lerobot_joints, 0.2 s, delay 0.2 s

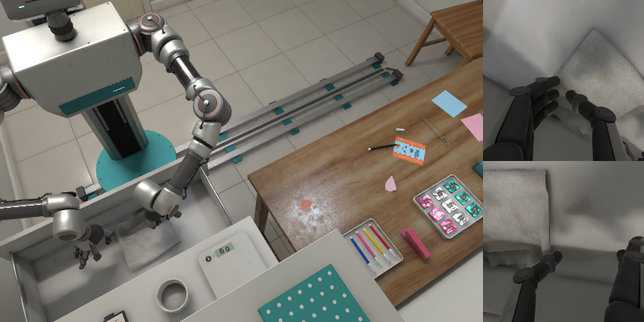R joints 80 48 -105 118 74 -67 156, 522 -215 660, 2 12 -99, 13 -99 -11, 83, tips 0 -11 145, 23 100 132, 0 89 139, -23 99 132. L joints 86 9 -113 74 -84 66 11, 533 -6 656, -3 -3 -100, 61 -79 1, 10, tips 0 13 145, 23 -15 147, 0 -15 147, -23 -15 147. Torso joints 533. Base. Camera 1050 30 1857, -42 25 -87, 51 86 1
{"right_j1.pos": 80.0, "right_j2.pos": 47.8, "right_j3.pos": -105.2, "right_j4.pos": 117.9, "right_j5.pos": 73.6, "right_j6.pos": -66.6, "right_j7.pos": 156.0, "right_grip.pos": 66, "right_thumb_x.pos": 0.0, "right_thumb_y.pos": -11.0, "right_thumb_z.pos": 145.2, "right_index_x.pos": 23.0, "right_index_y.pos": 99.8, "right_index_z.pos": 131.7, "right_middle_x.pos": 0.0, "right_middle_y.pos": 89.4, "right_middle_z.pos": 138.7, "right_ring_x.pos": -23.0, "right_ring_y.pos": 98.9, "right_ring_z.pos": 131.7, "left_j1.pos": 86.4, "left_j2.pos": 9.4, "left_j3.pos": -112.7, "left_j4.pos": 74.1, "left_j5.pos": -84.2, "left_j6.pos": 65.7, "left_j7.pos": 11.2, "left_grip.pos": 8, "left_thumb_x.pos": 0.0, "left_thumb_y.pos": 12.6, "left_thumb_z.pos": 144.7, "left_index_x.pos": 23.0, "left_index_y.pos": -14.7, "left_index_z.pos": 146.6, "left_middle_x.pos": 0.0, "left_middle_y.pos": -14.7, "left_middle_z.pos": 146.7, "left_ring_x.pos": -23.0, "left_ring_y.pos": -14.7, "left_ring_z.pos": 146.6, "t1.pos": 532.8, "forward.pos": 0.0, "left.pos": 0.0, "turn_left.pos": 0.0}

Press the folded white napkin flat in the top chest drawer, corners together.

{"right_j1.pos": 80.0, "right_j2.pos": 47.8, "right_j3.pos": -105.2, "right_j4.pos": 117.9, "right_j5.pos": 73.6, "right_j6.pos": -66.6, "right_j7.pos": 156.0, "right_grip.pos": 66, "right_thumb_x.pos": 0.0, "right_thumb_y.pos": -11.2, "right_thumb_z.pos": 145.2, "right_index_x.pos": 23.0, "right_index_y.pos": 102.3, "right_index_z.pos": 129.3, "right_middle_x.pos": 0.0, "right_middle_y.pos": 89.0, "right_middle_z.pos": 138.9, "right_ring_x.pos": -23.0, "right_ring_y.pos": 99.2, "right_ring_z.pos": 132.3, "left_j1.pos": 87.1, "left_j2.pos": 5.3, "left_j3.pos": -113.5, "left_j4.pos": 73.5, "left_j5.pos": -85.8, "left_j6.pos": 67.6, "left_j7.pos": 7.4, "left_grip.pos": 7, "left_thumb_x.pos": 0.0, "left_thumb_y.pos": 12.4, "left_thumb_z.pos": 144.6, "left_index_x.pos": 23.0, "left_index_y.pos": -14.3, "left_index_z.pos": 146.5, "left_middle_x.pos": 0.0, "left_middle_y.pos": -14.9, "left_middle_z.pos": 146.2, "left_ring_x.pos": -23.0, "left_ring_y.pos": -14.3, "left_ring_z.pos": 146.5, "t1.pos": 532.8, "forward.pos": 0.0, "left.pos": 0.1, "turn_left.pos": 0.0}
